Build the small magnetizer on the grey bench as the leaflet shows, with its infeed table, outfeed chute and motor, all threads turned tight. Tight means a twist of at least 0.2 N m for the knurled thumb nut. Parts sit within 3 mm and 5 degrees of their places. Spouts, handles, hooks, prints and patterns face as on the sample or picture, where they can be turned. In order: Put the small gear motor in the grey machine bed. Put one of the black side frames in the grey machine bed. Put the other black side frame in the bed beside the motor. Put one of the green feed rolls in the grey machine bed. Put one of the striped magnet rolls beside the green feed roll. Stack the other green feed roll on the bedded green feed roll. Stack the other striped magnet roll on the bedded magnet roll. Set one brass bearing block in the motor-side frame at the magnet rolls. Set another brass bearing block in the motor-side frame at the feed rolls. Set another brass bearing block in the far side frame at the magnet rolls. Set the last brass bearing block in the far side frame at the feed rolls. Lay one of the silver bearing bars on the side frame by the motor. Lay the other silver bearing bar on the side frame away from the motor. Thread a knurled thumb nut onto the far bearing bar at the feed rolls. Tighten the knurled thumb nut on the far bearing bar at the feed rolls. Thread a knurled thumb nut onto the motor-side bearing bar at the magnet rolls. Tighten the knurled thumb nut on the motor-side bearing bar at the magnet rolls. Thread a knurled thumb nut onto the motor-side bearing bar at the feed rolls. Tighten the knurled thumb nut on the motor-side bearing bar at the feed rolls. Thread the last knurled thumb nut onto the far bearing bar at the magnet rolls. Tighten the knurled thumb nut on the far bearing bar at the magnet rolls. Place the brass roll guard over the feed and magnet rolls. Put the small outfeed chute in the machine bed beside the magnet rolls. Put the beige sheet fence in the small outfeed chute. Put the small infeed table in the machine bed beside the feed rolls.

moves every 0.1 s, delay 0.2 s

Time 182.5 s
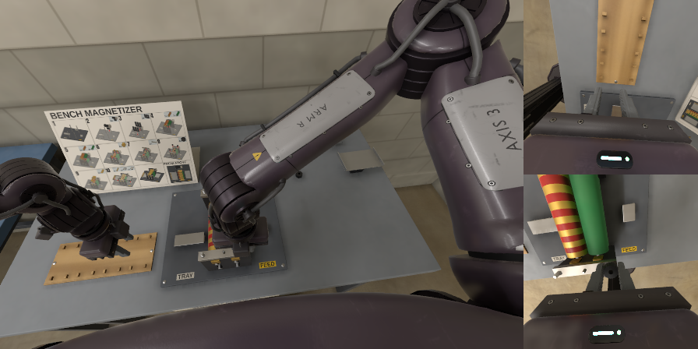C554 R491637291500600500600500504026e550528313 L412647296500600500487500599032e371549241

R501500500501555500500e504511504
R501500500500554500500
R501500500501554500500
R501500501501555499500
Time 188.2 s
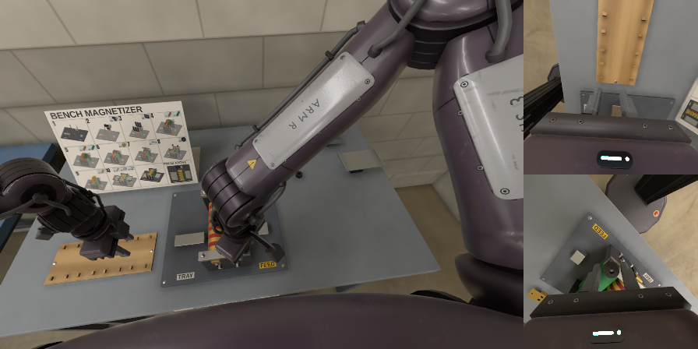C554 R491638291501600500444501417036e542515306 L412647296500600500487500599032e372549241

R501499499500448501500
R501500499500448500500
R501499499499448500500e496497496
R501499499499449500500e501501501
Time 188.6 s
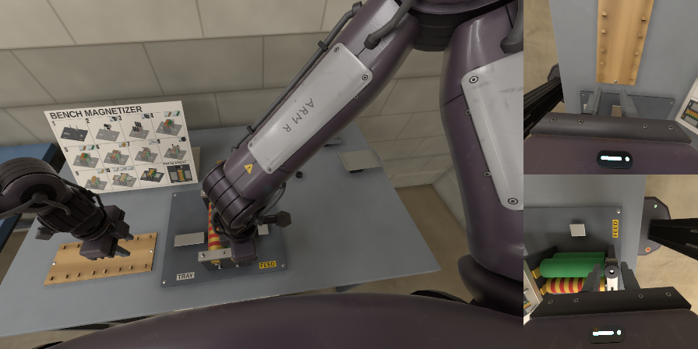C554 R491638291501600500520500402036e538509301 L412646296500600500487500599032e372549241

R501499500500461501500e503504504
R502500500500481500500
R502500499500495500500
hold
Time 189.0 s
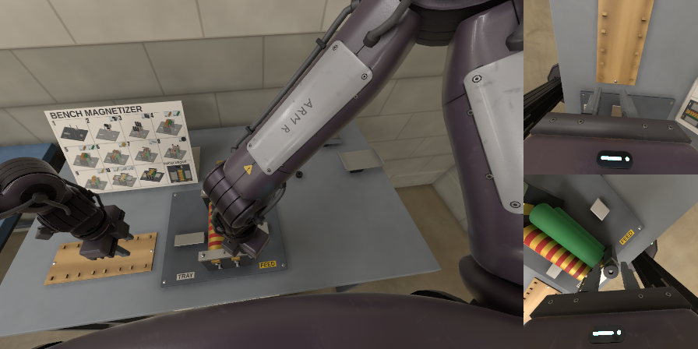C554 R491638292500600500585500447036e537509300 L412646296500600500487500599032e372549241

R500499498500500500464
hold
hold
hold
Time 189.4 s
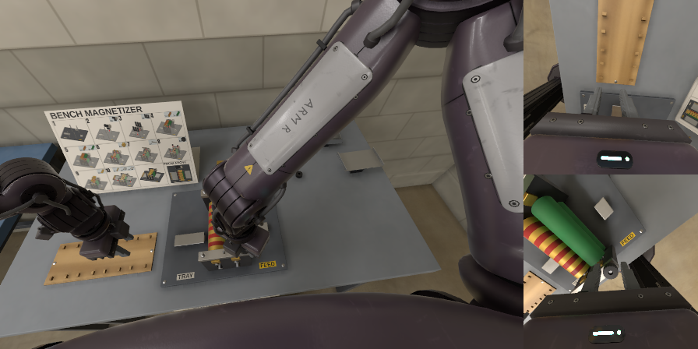C554 R491638291501600500587499451036e537509300 L412647296500600500487500599032e372549241

hold
hold
hold
hold
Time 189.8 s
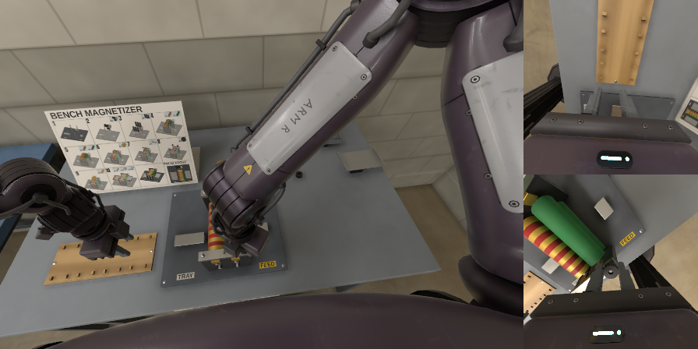C554 R491638291501600500587499451026e537509300 L412647296500600500487500599032e372549241

R501500499500512500500
R501500499500532500500
R501500499501546500500
R501500500501550500500
R501500500501550500500
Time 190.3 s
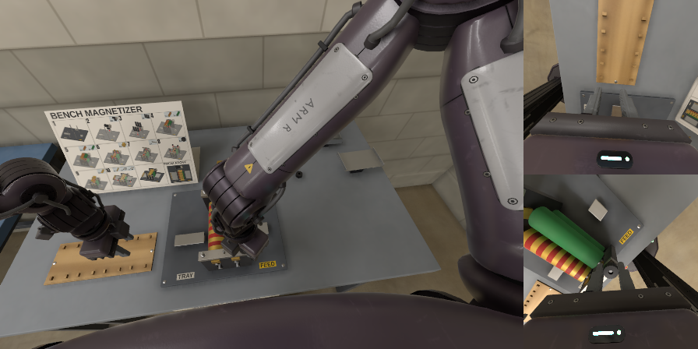C554 R491638291501600500580499440025e539510302 L412647296500600500487500599032e372549241

R501500500501551500500
R501500500501551500500
R501500500501550500500e505512507
R501500501501551500500
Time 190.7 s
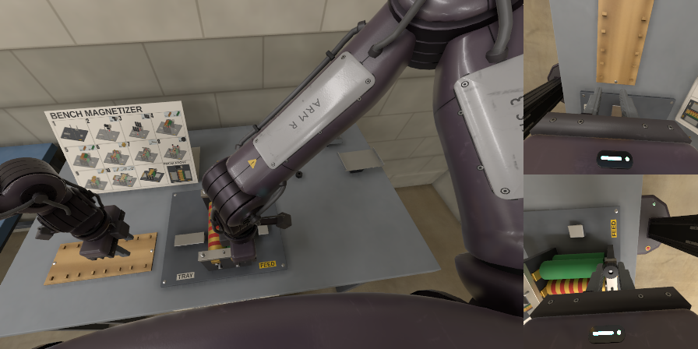C554 R491638291501600499507499400025e543517307 L412647296500600500487500599032e371549241

R501500501501551500500
R501500501501550499500
R501500501501551499500e502512505
R501500501501551499500
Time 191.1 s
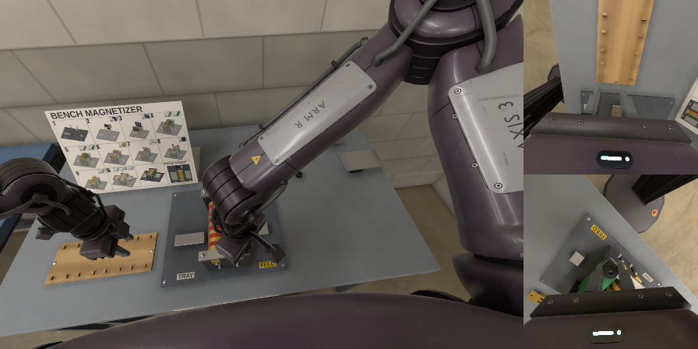C554 R491638291500600499443499418025e547523311 L412647296500600500487500599032e372549242

R501500501501551499500
R502500502501551499500
R502500502501550499500e503511504
R502500502501551499500
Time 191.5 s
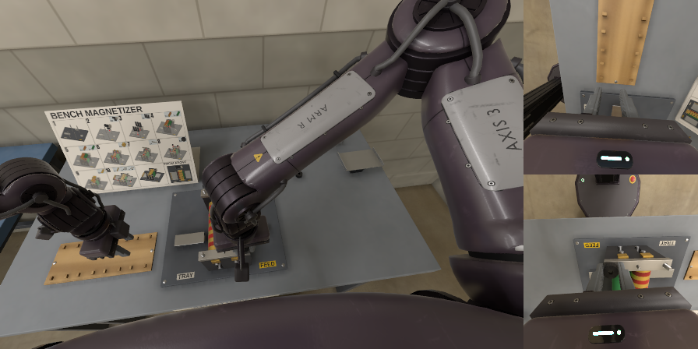C554 R491638291500600499400500491025e550529314 L412647296500600500487500599032e372549242

R502500502500551499500
R503500501500550499500e502512503
R503500501500550499500
R503500501500551499500
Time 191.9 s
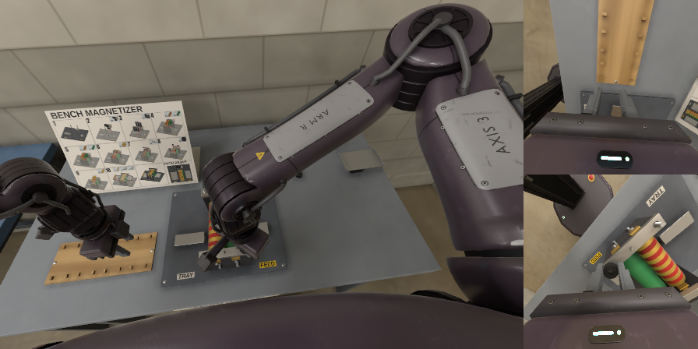C554 R491638291499600500422500563025e553535316 L412647296500600500487500599032e372549242

R503500501500551499500e502509502
R503500501500551499500e497497499
R503500500500551499500
R503500500500550499500e502506502
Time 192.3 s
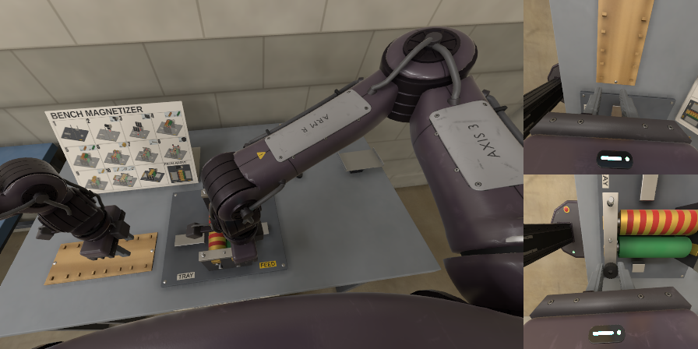C554 R491638291500600500488500599025e554540317 L412647296500600500487500599032e372549242

R503500500499550499500
R503500500499539500500
R503500500500519500500
hold
